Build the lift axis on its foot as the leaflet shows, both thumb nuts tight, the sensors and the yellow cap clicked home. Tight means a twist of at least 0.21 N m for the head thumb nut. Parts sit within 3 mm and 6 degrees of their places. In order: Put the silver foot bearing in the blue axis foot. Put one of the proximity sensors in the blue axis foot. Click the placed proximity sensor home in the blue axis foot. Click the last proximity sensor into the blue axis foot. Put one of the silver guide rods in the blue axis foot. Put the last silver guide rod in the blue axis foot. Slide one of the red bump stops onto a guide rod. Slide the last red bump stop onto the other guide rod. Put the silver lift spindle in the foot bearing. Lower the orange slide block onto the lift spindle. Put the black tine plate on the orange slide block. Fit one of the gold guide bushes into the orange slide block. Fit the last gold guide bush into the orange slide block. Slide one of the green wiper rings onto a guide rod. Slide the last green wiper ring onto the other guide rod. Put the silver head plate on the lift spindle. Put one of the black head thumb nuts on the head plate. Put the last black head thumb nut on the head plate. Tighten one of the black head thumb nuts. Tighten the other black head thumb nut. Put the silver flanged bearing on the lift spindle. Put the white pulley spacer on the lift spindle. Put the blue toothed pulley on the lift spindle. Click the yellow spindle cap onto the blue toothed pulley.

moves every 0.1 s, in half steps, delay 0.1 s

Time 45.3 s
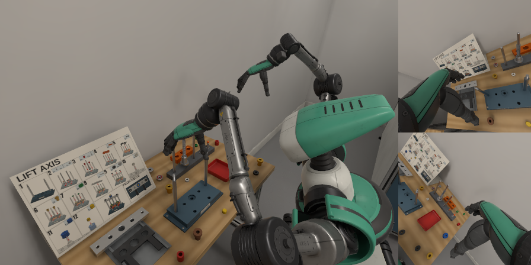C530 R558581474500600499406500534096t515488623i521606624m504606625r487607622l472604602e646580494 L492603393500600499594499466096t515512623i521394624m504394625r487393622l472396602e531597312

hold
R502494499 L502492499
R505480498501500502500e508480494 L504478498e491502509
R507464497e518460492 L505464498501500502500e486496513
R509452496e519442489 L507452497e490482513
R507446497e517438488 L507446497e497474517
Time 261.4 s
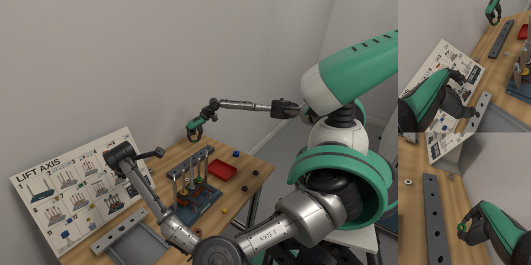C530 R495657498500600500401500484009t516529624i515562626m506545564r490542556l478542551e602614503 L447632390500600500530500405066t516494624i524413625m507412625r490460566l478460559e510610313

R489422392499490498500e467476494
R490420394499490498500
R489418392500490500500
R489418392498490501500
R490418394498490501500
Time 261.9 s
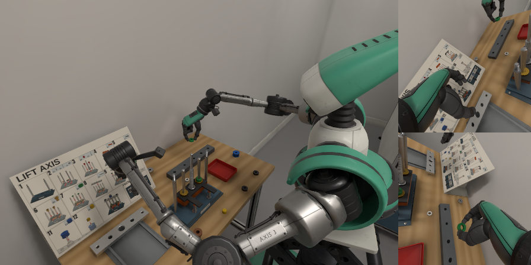C530 R492636469500600500403500475009t516529624i515562626m506545564r490542556l478542550e593608501 L447632390500600500530500405066t516494624i524413625m507412625r490460566l478460559e510610313

R492420393499490498500
R490424389499490498500
R489430385500490500500e438460457
R491440380498492501500e440460449
R492452378498492501500e441466442
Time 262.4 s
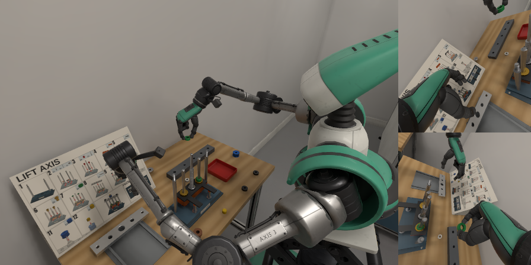C530 R489615439500600500406500466009t516529624i515562626m506545564r490542556l478542550e577600492 L447632390500600500530500405066t516494624i524413625m507412625r490460566l478460559e510610313

R493476375
R493500379
R495526406
R498546438
R501548471
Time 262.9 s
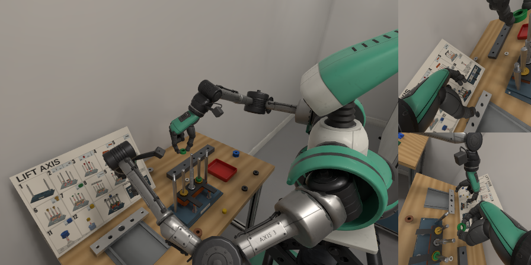C530 R487612408501600500407501463009t516529624i515562626m506545564r490542556l478542550e563595476 L447632390500600500530500405066t516494624i524413625m507412625r490460566l478460559e510610313

R501538491
R500522500
hold
hold
Rt500511497i502488496m500500499r500501500
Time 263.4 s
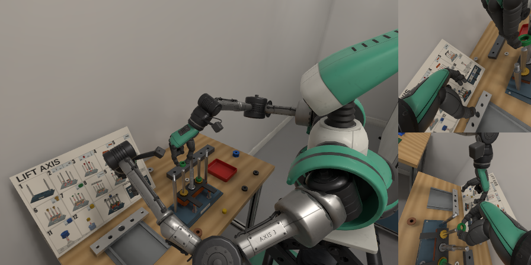C530 R487620404500600499407500463009t516529624i515562626m506545564r490542556l478542550e563599475 L447632390500600500530500405066t516494624i524413625m507412625r490460566l478460559e510610313

hold
hold
hold
R503512501503498501500
R503524503
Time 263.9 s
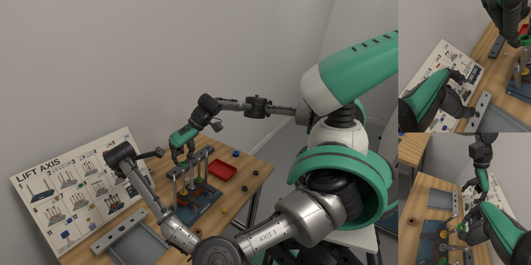C530 R487620404500600499407500463009t515529624i515562625m506545563r490543556l478542550e563599475 L447632390500600500530500405066t516494624i524413625m507412625r490460566l478460559e510610313

R503526503
R502522499i501495499
R500518500
R500512500t499495503i498508503m500499512r500497510l501497509
Rt500497502i499504502m500499511
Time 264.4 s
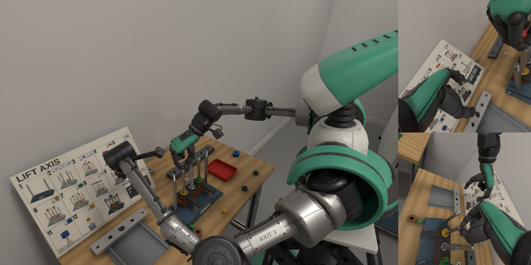C530 R488626405500600500408500462000t516539622i517551623m506545563r490543556l478542550e564602475 L447632390500600500530500405066t516494624i524413625m507412625r490460566l478460559e510610313

Rt500496502i499507502m500500509
hold
hold
hold
hold
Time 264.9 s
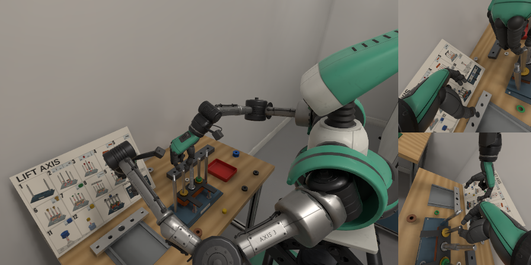C530 R488627405500600500408500462002t515534624i516559625m506544574r490540566l479539559e564603476 L447632390500600500530500405066t516494624i524413625m507412625r490460566l478460559e510610313

hold
Lt499502500i499498500m499504499
Lt499507501i497492501m498518491
Lt500513500i494487500m499539471
Lt500515498i493487498m501537456
Lt501511498i495491498
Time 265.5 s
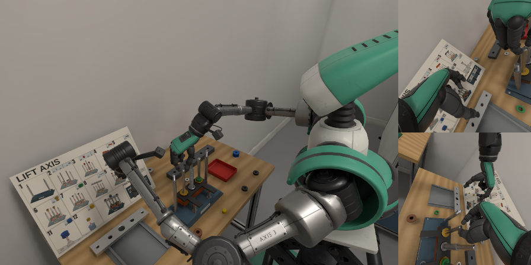C530 R488627405500600500408500462003t515534624i516559625m506544574r490540566l479539559e564603476 L447632390500600500530500405067t515501625i520404626m504435614r490460566l478460559e510610313

hold
Lm500502493
Lm500500495
hold
Rt500498500i499502500 L502500499t499498501i499507502
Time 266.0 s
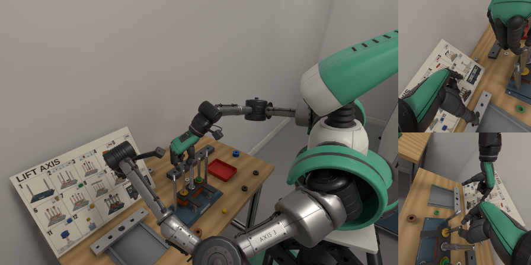C530 R488627405500600500408500462003t515534624i516559625m506544574r490540566l479539559e564603476 L447632390500600500530500405072t516512623i515395624m506457576r490460566l478460559e510610313

Rt500493500i499508500 L512512497500498500500t499493501i499513501
R500496500t500491500i499510500 L523528493500496500500t500488501i500516501
R502482499 L541554485500492500500t500487501i500511500
R504466498 L558576478500488500500i500510500
R513460499i500501500 L570592475500486500500i500512500
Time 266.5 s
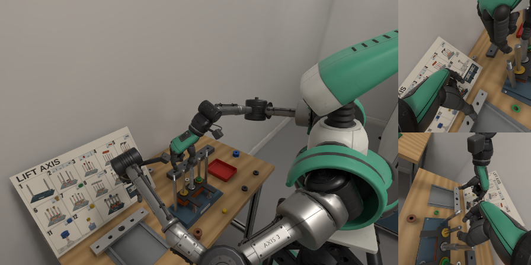C530 R487625405500600500408500462015t515526624i515568625m506544574r490540566l479539559e564602475 L452638389500600500533500406053t515501626i515411625m506456575r490460566l478460559e513612307

R525462503 L572598476500484500500t500497498i500511500
R553456517500502500500 L568596482500486500500t500492499i500505500
R578448535500504500500 L561588485500488500500t500490500i500503500
R588460565499504498500 L548570491500492500500t500488500
R583482595499504498500 L536554493500494500500t500497500i500506499m500500499
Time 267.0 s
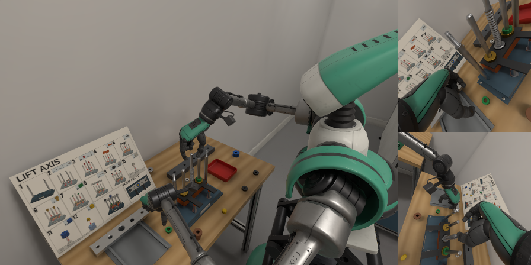C530 R498614408499600500407499463017t515525624i515569625m506544574r490540566l479539559e567599481 L471663383500600500545500411035t515490624i515424625m506456575r490460566l478460559e526613290

R566510615499504498500e592518585 L520540496t500501500i500501500
R549534622501504497500e602522576 L506530498t500497500i500499500
R535552624501504497500e605528564 L500518500t500493499i500504499
R524560620499504498500e606528551 Lt500498500i500499500m500500501
R518560605499504498500 L500500500t500499500
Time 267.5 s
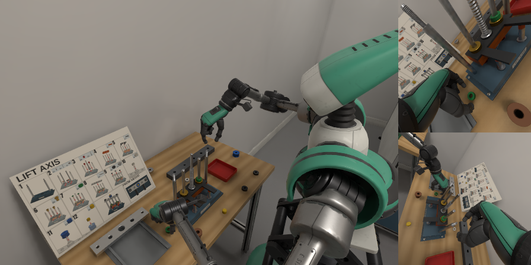C530 R514617437499600500406499467017t515525624i515569625m506544574r490540566l479539559e592604501 L476673382500600500547500412026t515483624i515427625m506456574r490460566l478460559e528613288

R513552588
R509542563501502497500
R504528542
R500514522
R500504506
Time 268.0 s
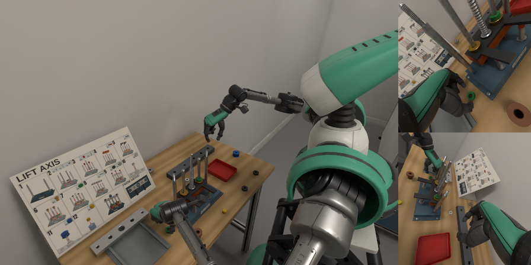C530 R518630458500600500405500469017t515525624i515569625m506544574r490540566l479539559e610608507 L476673382500600500547500412026t515482624i515425625m506456575r490460566l478460559e528613288

hold
hold
R500500500
hold
L500500500
L502510499
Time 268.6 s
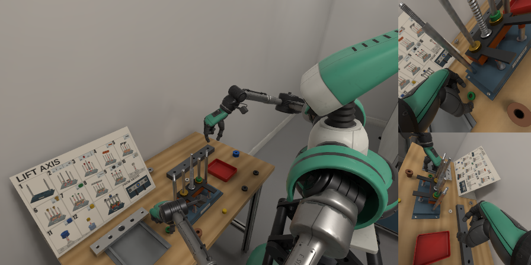C530 R518631459500600500405500469017t515525624i515569625m506544574r490540566l479539559e610608507 L476673382500600500547500412026t515482624i515425625m506456575r490460566l478460559e528613288

L502520499499500498500
L502524499
L500522500
L500514500
hold
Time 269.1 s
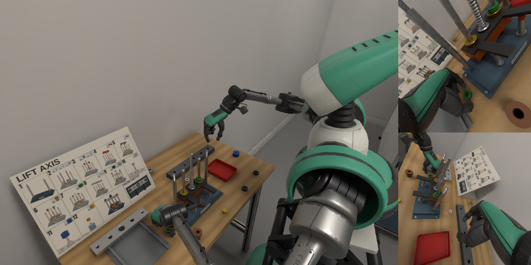C530 R518631459500600500405500469017t515525624i515569625m506544574r490540566l479539559e610608507 L476679382501600500547499412026t515482624i515425625m506456575r490460566l478460559e528615289

hold
L500500500t500498500i500502500
L500502500t500492500i500508500
Lt500488500i500512500
Lt500489500i501512500
Lt500495500i501506500
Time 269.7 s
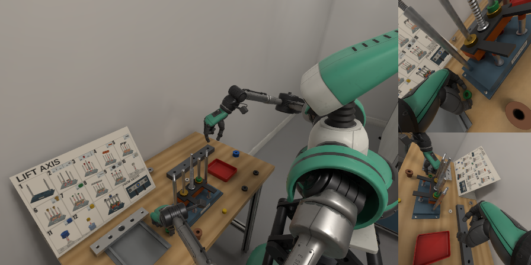C530 R518631459500600500405500469017t515525624i515569625m506544574r490540566l479539559e610608507 L476679382500600500547500412014t515473624i515433626m506456575r490460566l478460559e528616289

Lt500496499i501506499m500500499
Lt501493498i501510497m500500497r500500497l501500498
Lt501490497i501512496
Lm500500497r500500497l501500497
Lt501489497i502511497m500500497r500500497
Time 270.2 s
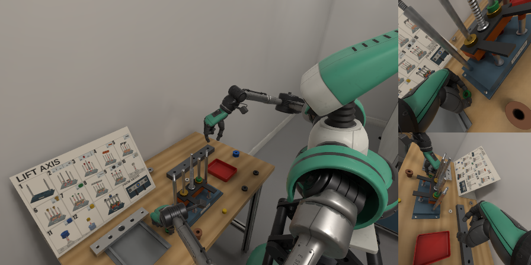C530 R518631459500600500405500469017t515525624i515569625m506544574r490540566l479539559e610608507 L476679382500600500547500412009t515470624i515436625m506456572r490460563l479460557e528616289

Lm500500497l501500498
Lm500500497r500500497l500500498
Lm500500497l500500498
Lm500500497r500499497l500500498
hold
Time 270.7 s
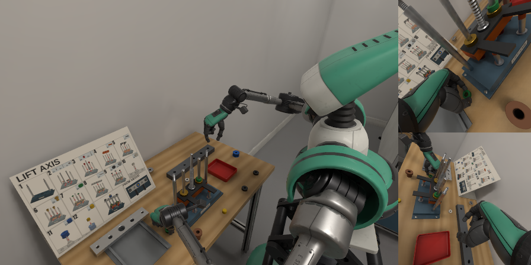C530 R518631459500600500405500469017t515525624i515569625m506544574r490540566l479539559e610608507 L476679382500600500547500412009t515470624i516436625m507456567r490460559l479460554e528616289

L502500499m500500497r500499498l500499498
L502484499
L500468500t501491498i501510498m500499498r499499499e495480493
L497460499500502500500t500495499i500506499l500499499
L497458499500508500500t500496499i500505499m500500501l500499500
L497444499500520500500m500500502r500500501l500500501
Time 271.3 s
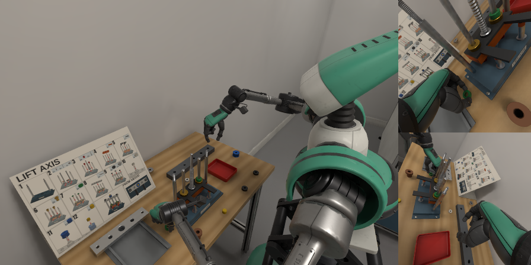C530 R518631459500600500405500469017t515525624i515569625m506544574r490540566l479539559e610608507 L476674381501600500547499412010t515470624i515436626m507455563r490458557l478459552e528613288

L498430496500534500500r500500502
L501408493500548500500t501494499m500500502l501501501
L510392492500558500500t501493498i501507498m500500501
L520384496502562499500t501492498i501508498m500500499r500499499
L530384505501564497500t501491497i501509497l500499499
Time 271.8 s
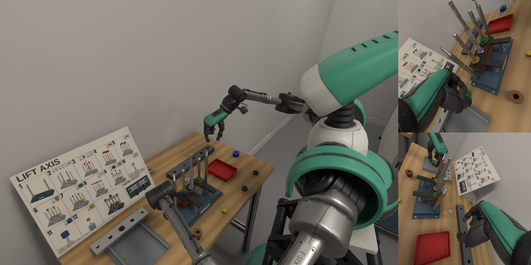C530 R518631459500600500405500469017t515525624i515569625m506544574r490540566l479539559e610608507 L476653380500600499514499401010t515470624i515436626m507456566r490458559l479459553e525608288

L537390521499566498500t501490498i502510497m500500498r500499498
L541398541499566498500t501489497i502511496l500499498
L538414564499564498500i502511497
L532432582499562498500m500499499
L524454588499556498500r500499499
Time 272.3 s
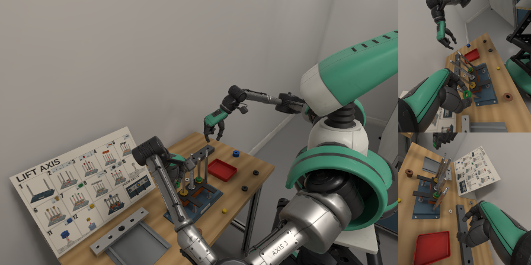C530 R518631459500600500405500469017t515525624i515569625m506544574r490540566l479539559e610608507 L485625388500600500457500410009t516470624i516437625m507456564r490457557l478458551e514610305

L514470581500548500500t501490497i501510497
L506486560500534500500t501489497i501511497
L502498540500522500500
L500512520
L500522504t500493498i501508498e501502497
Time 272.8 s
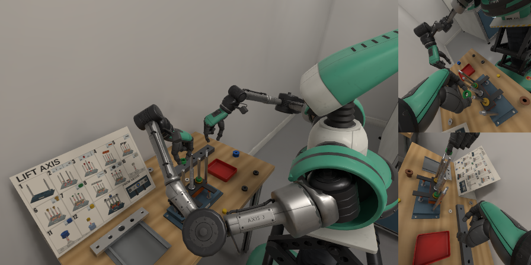C530 R518631459500600500405500469017t515525624i515569625m506544574r490540566l479539559e610608507 L488618406501600500426500433009t516470624i515436625m507455563r490457556l478458551e504609330

L499516498t500496499i501505499m500501501r500501501l500500501
Lm500501502r500501502l501501502
Lm500501503r500501502
Lr500501502l501501502
hold
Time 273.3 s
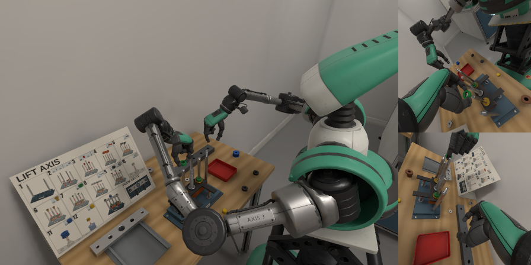C530 R518631459500600500405500469017t515525624i515569625m506544574r490540566l479539559e610608507 L488621407501600500425500434010t515470624i516436626m507456564r490458557l478459552e505609330

hold
L502500499
hold
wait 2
L500512496
L501522493501500502500
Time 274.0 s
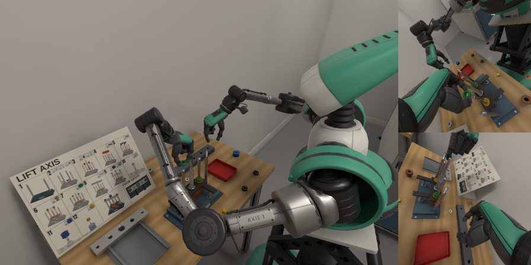C530 R518631459500600500405500469017t515525624i515569625m506544574r490540566l479539559e610608507 L488622407500600500425500434010t515470624i516436626m507456566r490458559l479460554e505609329

L501526493
L501522497
L501518502
L501512502
hold
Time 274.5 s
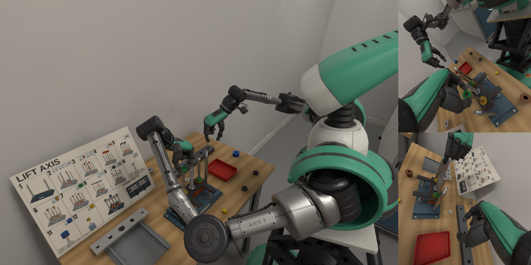C530 R518631459500600500405500469017t515525624i515569625m506544574r490540566l479539559e610608507 L488628406500600500425500434010t515470624i516436626m507456566r490458559l479460554e506612327

hold
hold
L499506498502500504500
L501510497507500506500
L503510497518498516500
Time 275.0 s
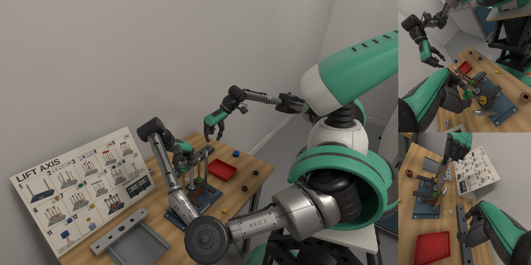C530 R518631459500600500405500469017t515525624i515569625m506544574r490540566l479539559e610608507 L488629406498600501425499434010t515470624i516436626m507456566r490458559l479460554e506612326

L504508494529494529500
L507510491540492538500
L507512491544490542500i500506498m500500501
L506512493545490546500t501494499i501507498
L506512493544492547500t501492499i501508498m500500499r500499499l500499499e566490399
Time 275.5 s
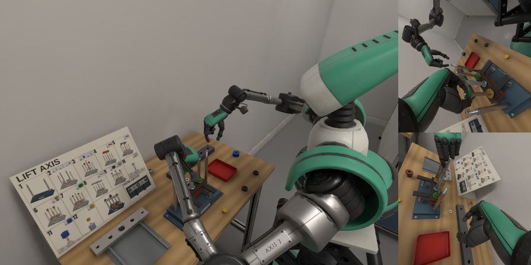C530 R518631459500600500405500469017t515525624i515569625m506544574r490540566l479539559e610608507 L489632405468589531430499429010t516470624i515436625m507456566r490458559l479460554e514617308

L505512496537492541500t500491498i501509498m500499498r499499498
L505512496529494533500t500490497i501510497l500499498
L502516499523496523500t500490497i501512497m500499498r500499498
L500524500516498517500t501490497
L500548500513500516500t501492498i502510497
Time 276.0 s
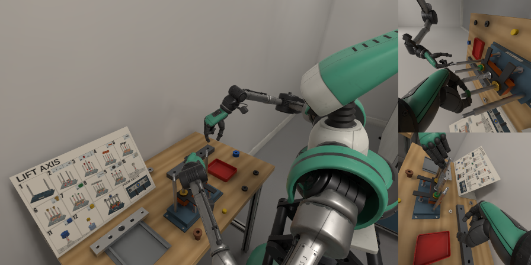C530 R518631459500600500405500469017t515525624i515569625m506544574r490540566l479539559e610608507 L489635405442564551434500425009t515470624i515437625m507455564r490457557l478458552e528613288

L501572497513500516500t500495499i501506498
L499578498509500511500t500496499i501505499m499501501r500501501l500500501
L500570500505500507500m499501502r500501502l500501502
L498556501m500501503
L498542501
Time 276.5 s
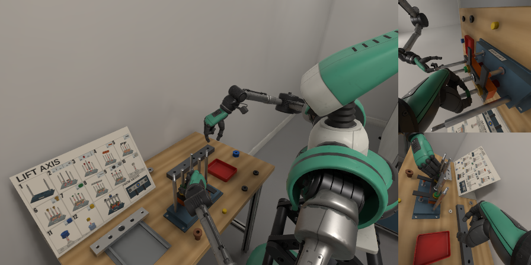C530 R518631459500600500405500469017t515525624i515569625m506544574r490540566l479539559e610608507 L490651405436553556434500425009t516470624i515436626m506456565r490458558l478459553e534616284

L498522501t499496499
Lt500495499i501508498
Lt499494498i501509497m500500499l501500499
Lt499492498i501510497m500499498r500500498l501499499
Lt500494499i501508498r500500499l500499499
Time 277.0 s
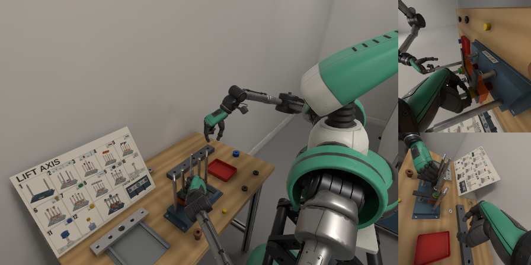C530 R518631459500600500405500469017t515525624i515569625m506544574r490540566l479539559e610608507 L490655405436553556433500425009t516470624i515436625m507456566r490458558l479459553e535618285

L498498501t500498500i500502500m500500501l499500500
L499496498t500501500i500499500r500500501l500501501
L506490493t500501500i500499500
L516482487t500502500i500498500
L524476479t500503500i500498500
L527476476t500506500i500494500m500500502r500500502l500500502
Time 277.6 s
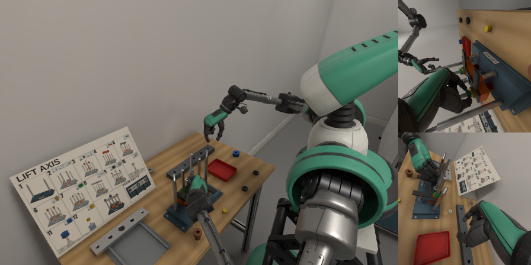C530 R517631459500600500405500469017t515525624i515569625m506544574r490540566l479539559e610608507 L491654404436553556434499425011t516471624i515434626m507456566r490458558l478460553e535615283

L518484486i500496500m500501505r500501504l500500503
L507494497r500501504l500500503
Lm499500505r500501504l500500503
Lm499500502r500501503
Lm500500502r500500501
